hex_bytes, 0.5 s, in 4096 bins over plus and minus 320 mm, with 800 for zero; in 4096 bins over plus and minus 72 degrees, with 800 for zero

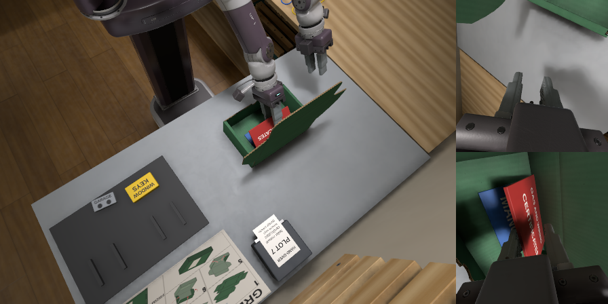R 163 698 364, 31 84 -45, 48 -55 -68, 37. L 306 651 524, 39 85 -36, -62 53 58, 30. Base. Camera 1607, 3 94 34, 100 -3 0

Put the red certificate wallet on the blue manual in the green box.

7FE7588D59C57F67FF5D1800800800800800800AF3800800800
